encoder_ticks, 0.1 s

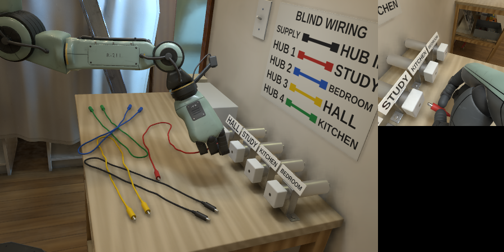R joints 19 15 79 -16 -64 84, 669 -221 908, 46 24 -85, 4 -97 -25, 0, tips 23 43 129, 26 67 131, 8 54 75, -14 52 67. Torso joints 807. Base. Camera 314 -866 1315, 35 83 -44, 94 -34 11
2260,2223,2944,1870,1318,3008,0,23,43,129,26,67,131,8,54,75,-14,52,67,807,0,0,2048

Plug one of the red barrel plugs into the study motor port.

2260,2222,2945,1870,1318,3009,0,25,51,125,26,57,125,8,54,74,-14,52,67,807,0,0,2048
